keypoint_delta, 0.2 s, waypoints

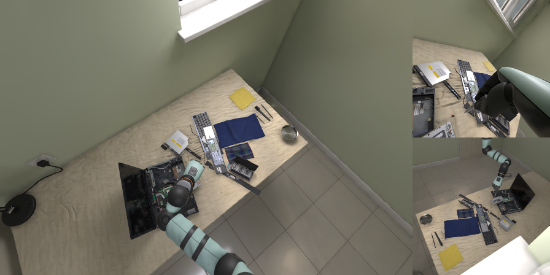R -63 809 161, 5 99 13, 37 -13 92, 0, tips 16 39 124, 21 53 126, 5 53 125, -12 43 55, -28 40 51. Base. Camera 1777, 0 93 38, 100 0 0

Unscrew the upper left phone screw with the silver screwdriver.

R501500500t502513496i499490496m500495498r500500500l500500500 B502515500
